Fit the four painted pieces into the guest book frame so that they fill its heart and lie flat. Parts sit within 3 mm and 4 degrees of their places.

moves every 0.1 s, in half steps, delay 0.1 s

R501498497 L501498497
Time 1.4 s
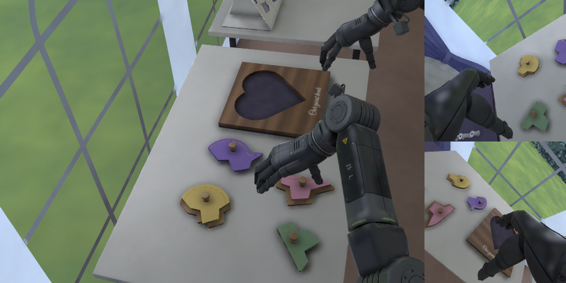C547 R567712500500600500400500509096t515488623i521606624m504606625r487607622l472604602e665687506 L521711411500600500600500491096t515512623i521394624m504394625r487393622l472396602e551680331

B501496502
B502487508
B504474516
B506461524
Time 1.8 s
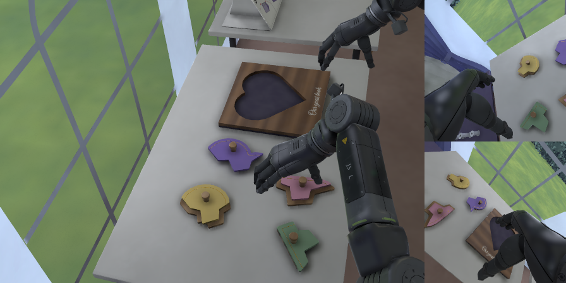C547 R566711501500600500400500508096t515488623i521606624m504606625r487607622l472604602e664687508 L521711411500600500600500492096t515512623i521394624m504394625r487393622l472396602e551680332

B509451530
B510447532
B510446533
R500496496 B509450531
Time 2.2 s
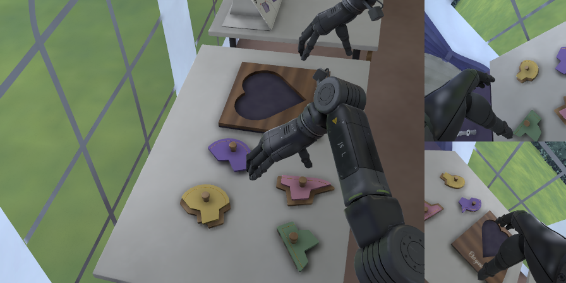C547 R554712516500600499400500499096t515488623i521606624m504606625r487607622l472604602e652687528 L516711423500600500600500500096t515512623i521394624m504394625r487393622l472396602e554680344

B508456527
B506467520
B503479513
hold
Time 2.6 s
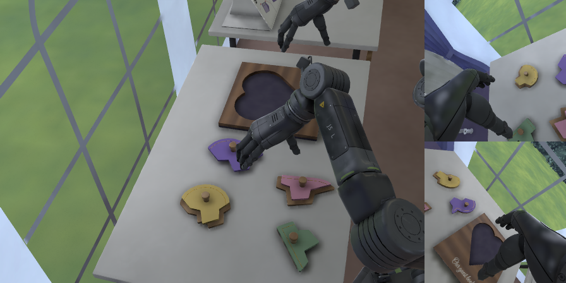C547 R542712526500600499400500492096t515488623i521606624m504606625r487607622l472604602e639687546 L512711430500600500600500508096t515512623i521394624m504394625r487393622l472396602e555681355

hold
hold
hold
hold
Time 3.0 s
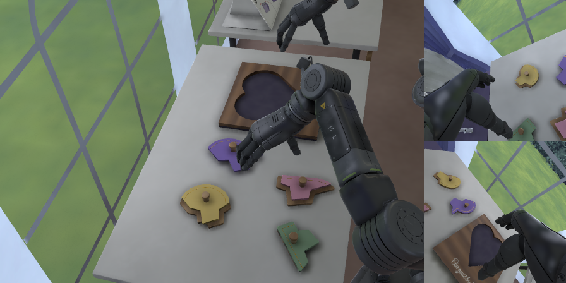C547 R542711525500600500400500492096t515488623i521606624m504606625r487607622l472604602e638687548 L512711429500600500600500508096t515512623i521394624m504394625r487393622l472396602e555681355

hold
L502498499
hold
hold
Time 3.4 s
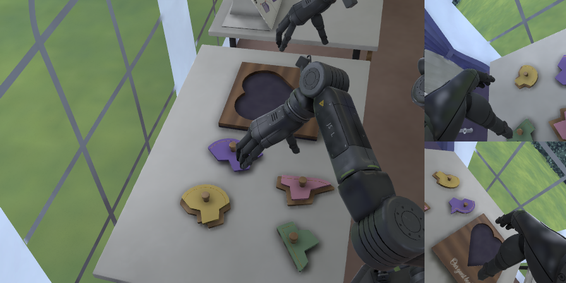C547 R542712526500600499400500492096t515488623i521606624m504606625r487607622l472604602e638687548 L512711431500600500600500508096t515512623i521394624m504394625r487393622l472396602e555680357

hold
hold
hold
Ri501500500r500487501l500497502
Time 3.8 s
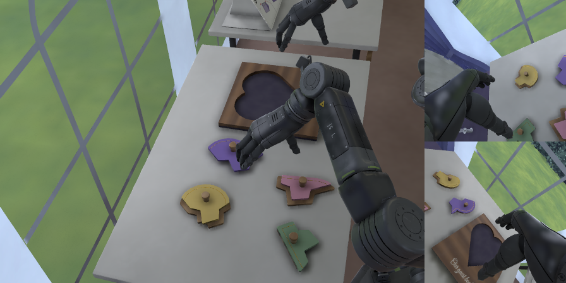C547 R542712526500600500400500492096t515488623i521606624m504606625r487607622l472604602e638687548 L512711430500600500600500508096t515512623i521394624m504394625r487393622l472396602e555680356

Ri502500500m501500500r500460494l502476507
Rm502500500r502439468l506444494
Ri502500500m502500500r503449451l507439465
Rr502475453l504462454
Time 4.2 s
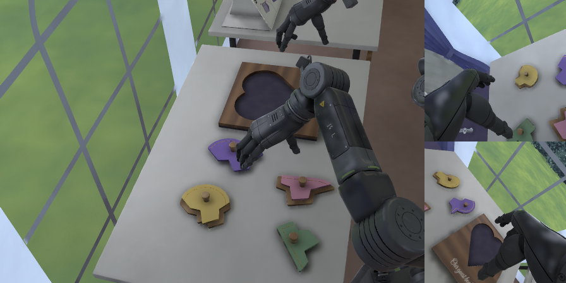C547 R542712526500600499400500492096t515488623i523605624m505606625r488553604l476562605e638687548 L512711430500600500600500508096t515512623i521394624m504394625r487393622l472396602e555680356

Rr501495474l501490464
Rr500500490l500500488
Rt500501500i500497501m500499500l501501495
R501502491500496500500t500506501i500490501m500493500
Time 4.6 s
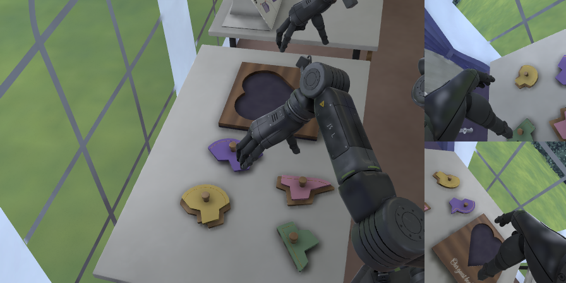C547 R542712526500600499400500492096t515488623i524605624m506606625r490540567l478538562e638687548 L512711430500600500600500508096t515512623i521394624m504394625r487393622l472396602e555681356

R500508485500490500500t500511501i500486501m500488500
R500518472500480500500t500515501i500488500m500488500
R497524460500470500500t500513500i500490500m500488500
R495534448500460500500t500512500i500489500m500488500
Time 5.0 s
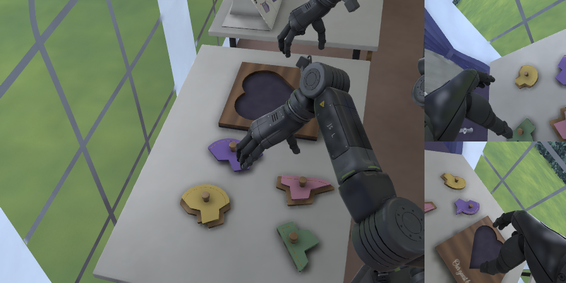C547 R542714522500600500402500482076t515501624i524590626m506594625r490540566l479539560e636689549 L512711430500600500600500508096t515512623i521394624m504394625r487393622l472396602e555680356

R496542439500452500500t500513500i500489500m500488500
R495548433500448500500t500513500i500489500m500488500
R494548431500448500500t500511500i500495500m500488500
R494548431500448500500t500503500i500494500m500495500
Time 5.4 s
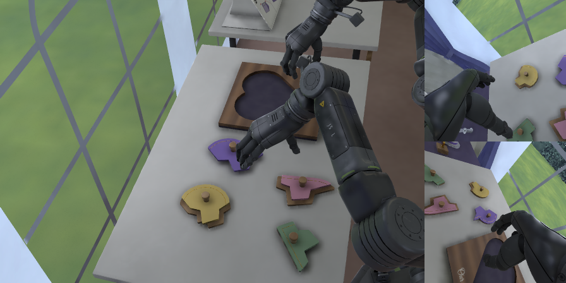C547 R541723511500600500413500451047t515516624i524577626m506579625r490540566l479539560e629697554 L512711430500600500600500508096t515512623i521394624m504394625r487393622l472396602e555681356

R495548433500448500500t500502500i500496500m500495500
R494548431500448500500t500499500i500499500m500499500
R494548431500448500500t501510499i499495499m500494499r500500499l500500498
R495546433498448501500t500502500i500499500m500499500r500501500l500500499
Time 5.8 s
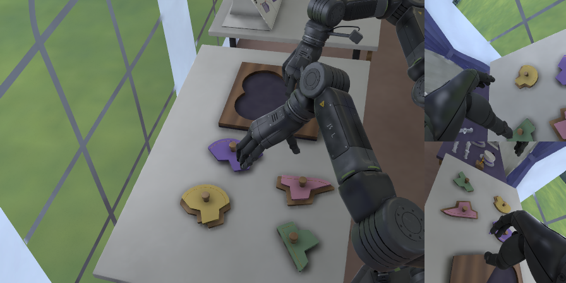C547 R539733497500600500436500423039t515519624i524573626m506573625r490540566l479539560e616708557 L512711430500600500600500508096t515512623i521394624m504394625r487393622l472396602e555680356

R494546431498448501500t500508499i500495499m500496499r500500499
R494546431500448500500t499498500i500501500m500501500r500500501
R494548431500448500500i500501500
R495548433500448500500
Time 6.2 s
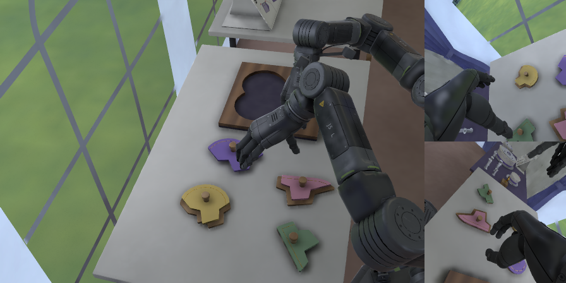C547 R538743484500600500468500405031t515524624i523570625m506570625r490540566l479539559e596729554 L512711430500600500600500508096t515512623i521394624m504394625r487393622l472396602e555680356

R495546433501448502500
R497544432501448502500
R495540433500448500500
R497534437500450500500
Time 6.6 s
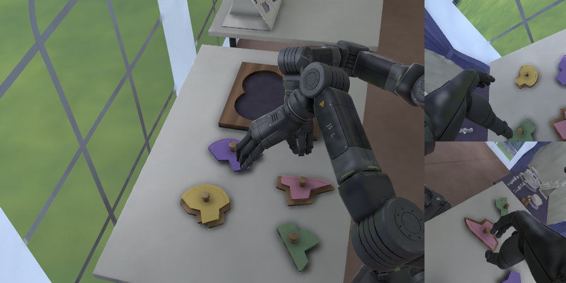C547 R537753471500600500503500400034t515522624i524572625m506571625r490540567l479539559e579742544 L512711430500600500600500508096t515512623i521394624m504394625r487393622l472396602e555680356

R496524439500454500500
R497522449500462500500
R499526460500470500500
R500530472500478500500
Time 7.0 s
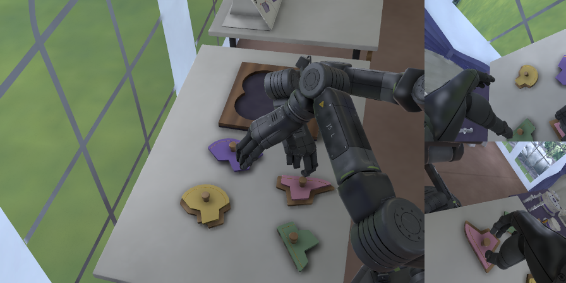C547 R536759460500600500533500406034t515522624i524572625m506571625r490540567l479539559e567749533 L512711430500600500600500508096t515512623i521394624m504394625r487393622l472396602e555680357

R501530480500486500500
R500524489500492500500
R502516495
hold
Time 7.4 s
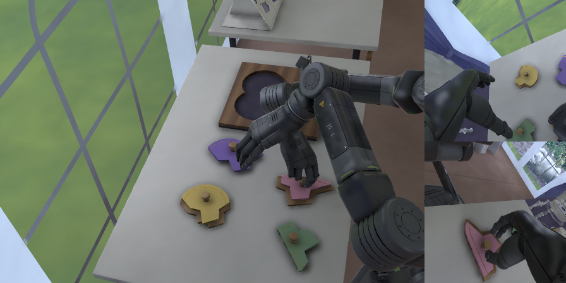C547 R535765456500600500542500409034t515522624i524572625m506571625r490540567l479539559e565753528 L512711430500600500600500508096t515512623i521394624m504394625r487393622l472396602e555680357

R502502499
hold
hold
hold
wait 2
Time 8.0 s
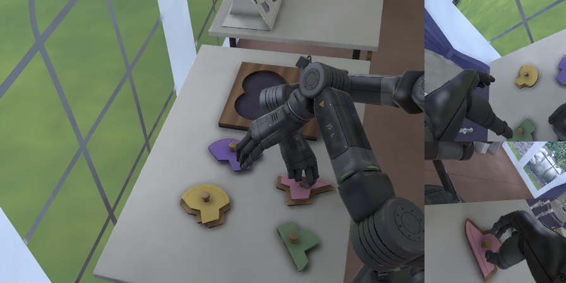C547 R535766456500600500542500409034t515522624i524572625m506571625r490540567l479539559e565753528 L512711430500600500600500508096t515512623i521394624m504394625r487393622l472396602e555680357

R504496499
R505494496
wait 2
R502498499
hold
R502502499
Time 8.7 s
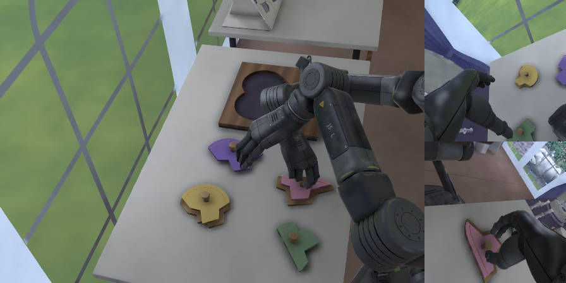C547 R536765456500600500542500409034t515522624i524572625m506571625r490540567l479539559e565753528 L512711430500600500600500508096t515512623i521394624m504394625r487393622l472396602e555680357

R500510500501500502500
R500520500
R500528500
R502530499t500503500i500497500m500497500
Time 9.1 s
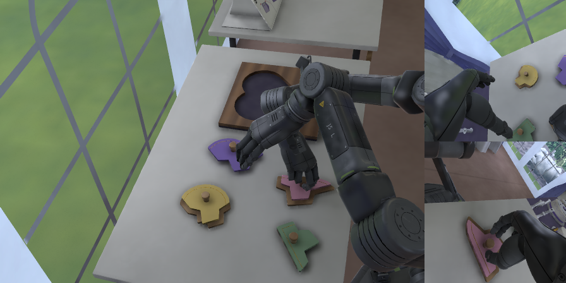C547 R536768456500600500542500409034t515522624i524572625m506571625r490540567l479539559e566754529 L512711430500600500600500508096t515512623i521394624m504394625r487393622l472396602e555680357

R502524499t500504500i500496500m500496500
R502516499i500496500m500496500
R502510499t500503500i500495500m500496500
Rt500503500i500496500m500496500
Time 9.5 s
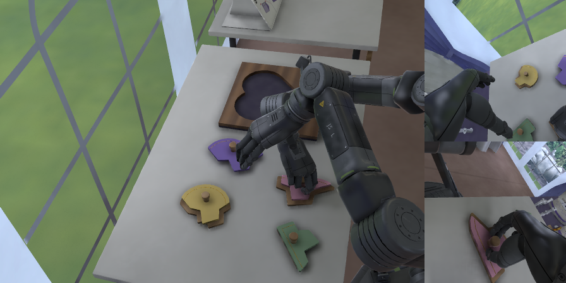C547 R535773457500600500542500409027t515526624i524568625m506567625r490540567l479539559e568756529 L512711430500600500600500508096t515512623i521394624m504394625r487393622l472396602e555680357

R502504499i500495500m500496500
Rt500504500i500495500m500496500
Ri500495500m500496500
Rt500504500i500494499m500496500
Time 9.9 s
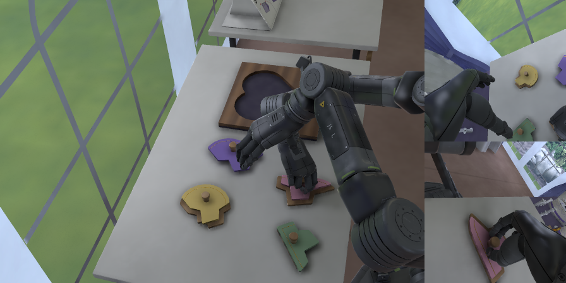C547 R536773456500600499542500409020t515529624i524565626m506563625r490540567l479539559e568756529 L512711430500600500600500508096t515512623i521394624m504394625r487393622l472396602e555680357

Rt500504500i500493499m500496500
Rt500499500i500493499m500496500
R503498501m500496500
R503488501i499492499m500496500
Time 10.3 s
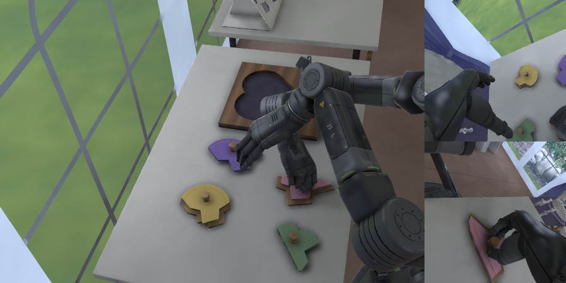C547 R535773456500600499542499409016t515530624i524563626m506558625r490540567l479539559e568756529 L512711430500600500600500508096t515512623i521394624m504394625r487393622l472396602e555680357

R502470499i499494500m500496500
R501454497i500497500m500495500
R503446497t500503500i500499500m501500500r500500499
R503452497t501508499i500499499m500499499r500500498l500500499
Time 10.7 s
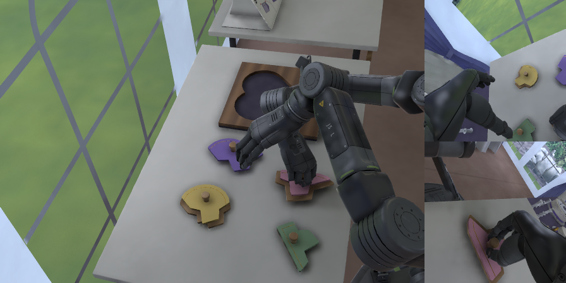C547 R535767457500600500542500409012t515528624i524556626m506554626r490540567l479539559e566754529 L512711430500600500600500508096t515512623i521394624m504394625r487393622l472396602e555680357

R502470499t501509498i499498499r500500497l501500497
Rt501509498i499496498m500496498r500500497
R502498499t500507498i499494498r500500497
Rt500506499r500500497l500500498
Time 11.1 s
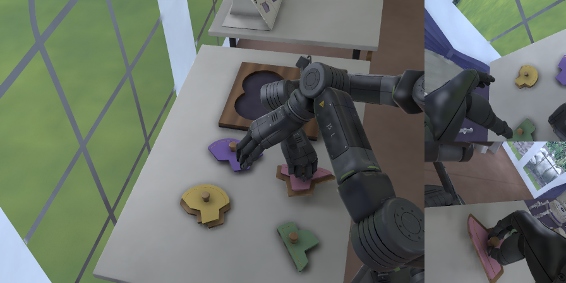C547 R535762457500600500542500409009t515531624i524557625m506555625r490540563l479539557e564752528 L512711430500600500600500508096t515512623i521394624m504394625r487393622l472396602e555680357

Rr500500497l500500498
Ri499495499l500501498
R502494499500502500500
R500480506500508500500t501507498i499496499r500501498l500501499
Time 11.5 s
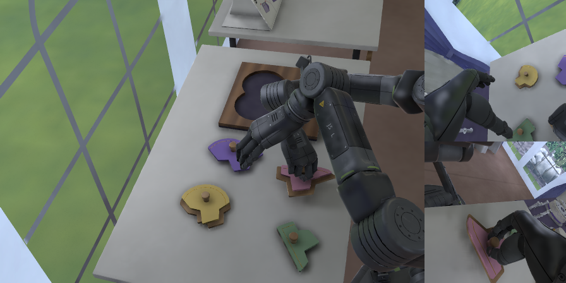C547 R536763457500600500542500409010t515531625i524556626m507554625r490540560l479540554e564752528 L512711430500600500600500508096t515512623i521394624m504394625r487393622l472396602e555680357

R498468516500518500500
R496464529498528501500
R496470538498538501500r500501499l500501499
R494474550500546500500
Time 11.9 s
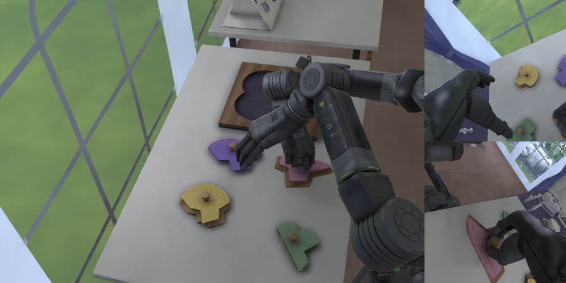C547 R535757461500600499528500404009t515531624i524556626m507554625r490541559l478540553e566749531 L512711430500600500600500508096t515512623i521394624m504394625r487393622l472396602e555680357

R492480555500552500500
R491482559499556503500
R493488559499558503500
R493490559501556502500e577454554
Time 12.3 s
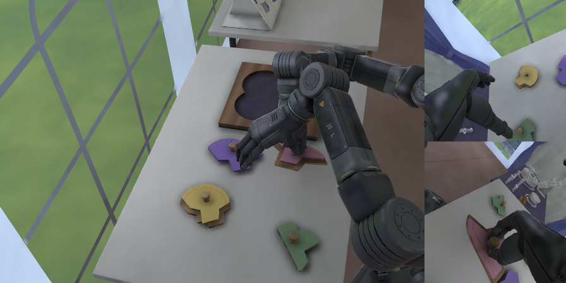C547 R533754472499600499492499400009t515531624i524556626m507554625r490541558l478541553e577744542 L512711430500600500600500508096t515512623i521394624m504394625r487393622l472396602e555680357

R490492558500556500500
R490492558501556502500
R490494558499556503500
R493496559501556502500
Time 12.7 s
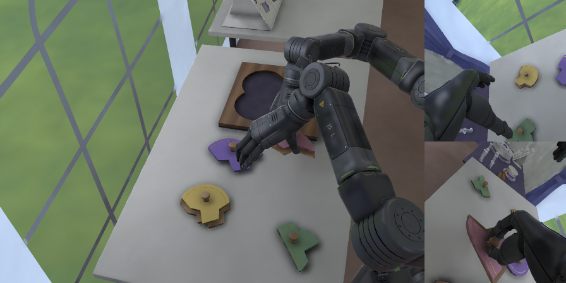C547 R530753484498600500454499411009t515531624i524556626m507554625r490541558l478541553e593735552 L512711430500600500600500508096t515512623i521394624m504394625r487393622l472396602e555681356

R493496559501556502500
R490496558501558502500
R490496558499558503500
R490498558499556503500
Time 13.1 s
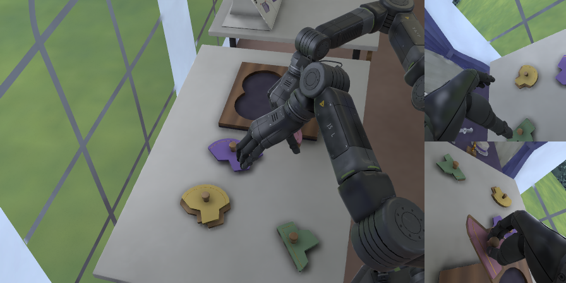C547 R528753497497600500423498436009t515531624i524556626m507554625r490541558l478541553e609714557 L512711430500600500600500508096t515512623i521394624m504394625r487393622l472396602e555681356

R491498559501556502500
R491498559501558502500t502507498r499501500
R490500558501558502500
R492500557501558502500
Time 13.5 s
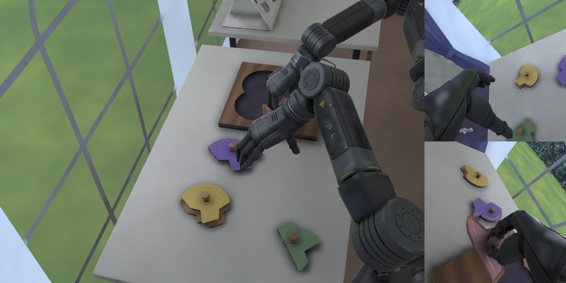C547 R526753509496600501404497471009t516531624i524556626m507554625r490542558l478541553e618698555 L512711430500600500600500508096t515512623i521394624m504394625r487393622l472396602e555681356

R492502557503556501500
R490504558503556501500
R490506558503556501500
R491510553501554502500
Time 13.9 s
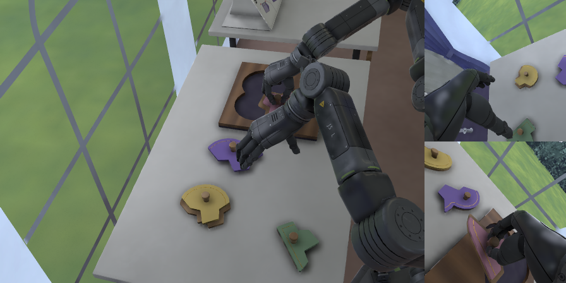C547 R524754521497600504401497509009t516531624i524556626m507554625r490542558l478541553e619693553 L512711430500600500600500508096t515512623i521394624m504394625r487393622l472396602e555681356

R493512548501548502500
R496514538501540502500
R496514529503530501500
R498516518502520499500
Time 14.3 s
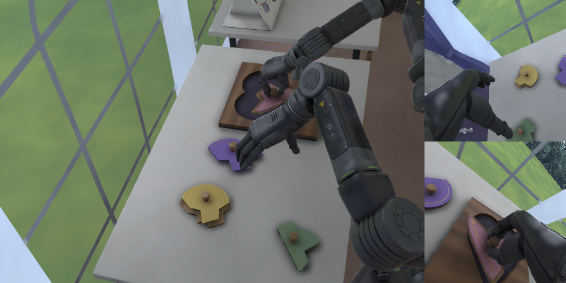C547 R522757530497600505408496540009t516531624i524556626m507554625r490542558l478541553e616695554 L512711430500600500600500508096t515512623i521394624m504394625r487393622l472396602e555681356

R499520509500512500500
R501524504
R502528499
R503524497
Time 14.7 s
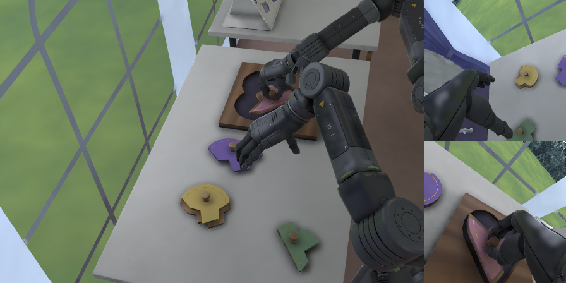C547 R521762533498600505412496547009t516531624i524556626m507554625r490542558l478541553e614699555 L512711430500600500600500508096t515512623i521394624m504394625r487393622l472396602e555681356

R501516497
hold
R502500499
hold
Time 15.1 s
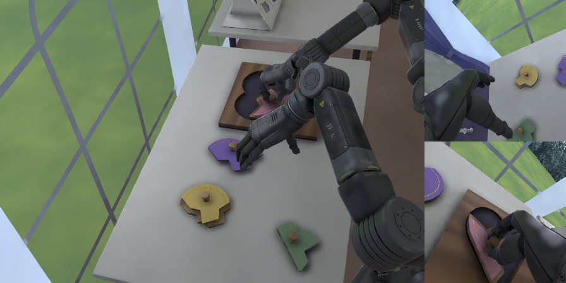C547 R522766532498600505412496546009t516531624i524556626m507554625r490542558l478541553e613700555 L512711430500600500600500508096t515512623i521394624m504394625r487393622l472396602e555681356

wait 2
R502498499501498502500
R501504502500496504500
R503506503500494504500
R503508503499496503500
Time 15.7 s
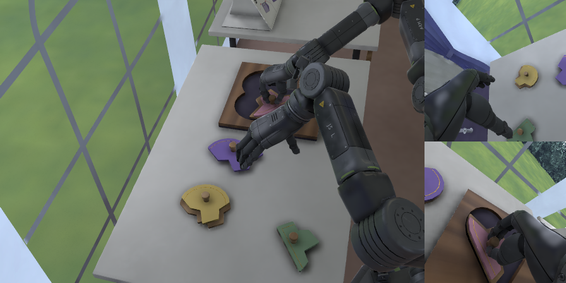C547 R521767533496600505411494545009t516531624i524556626m507554625r490542558l478541553e614699555 L512711430500600500600500508096t515512623i521394624m504394625r487393622l472396602e555681356

R504506499
R503504497
R502504495t500506499i498495498m499497499
R502506495
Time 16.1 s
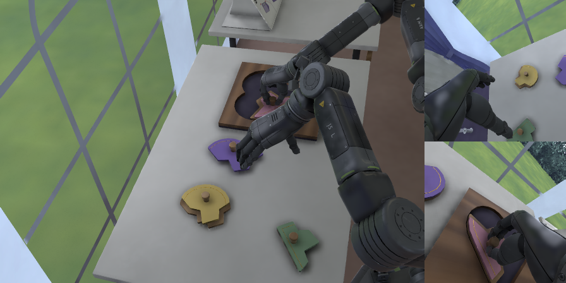C547 R522768533495600504410494544009t516531624i524556626m507554625r490542558l478541553e614699555 L512711430500600500600500508096t515512623i521394624m504394625r487393622l472396602e555681356

R503506497
R502506499
R502504499
R501504497
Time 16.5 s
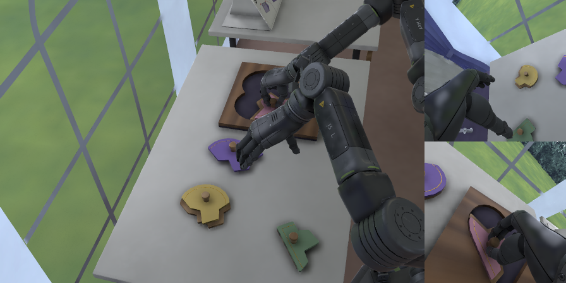C547 R522770533495600504410494544009t515530624i523556625m506553625r490542558l478541553e614700555 L512711430500600500600500508096t515512623i521394624m504394625r487393622l472396602e555681356

hold
hold
Ri500496499m500498499
R502496499t500502500i500498500m500499500
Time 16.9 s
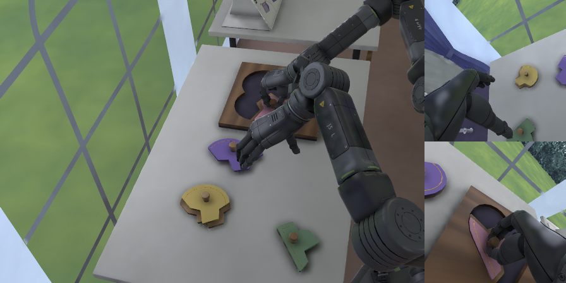C547 R522771533495600504410494544009t515530624i523556625m506553625r490542558l478541553e614700555 L512711430500600500600500508096t515512623i521394624m504394625r487393622l472396602e555681356

Rt500499500i500501500m500501500
R502494499m500501500
R501492497t500498500i499502500m500502500
Rt500497500i499502500m500503500
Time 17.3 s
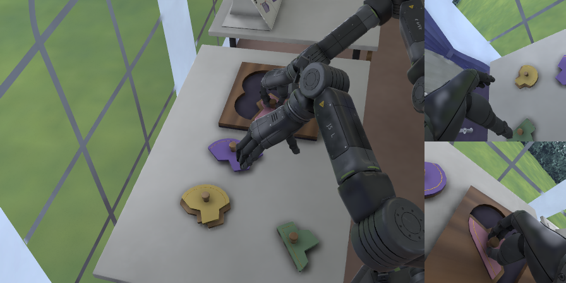C547 R522771533495600504410494544012t515529625i524558626m506555626r490542558l478541553e614700555 L512711430500600500600500508096t515512623i521394624m504394625r487393622l472396602e555681356

Rt500495500i500505500m500505500
Rt500491499i500511499m500515499r500498503l500499502
Rt500494500r500499505l501498505
Rt500498500i500507500m500509500r500500504
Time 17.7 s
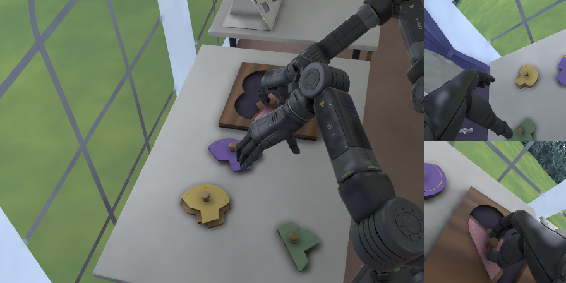C547 R522770533495600504410494544028t515522624i523565625m506565625r490541560l478541554e614700555 L512711430500600500600500508096t515512623i521394624m504394625r487393622l472396602e555681356

Rt500502500r500501503l500500503
R502490499t500501500i500503500m500502500r500500502l500500502 L505496491500502500500
R502480499r500500502 L507492480500504500500
R503466497 L512484459500508500500
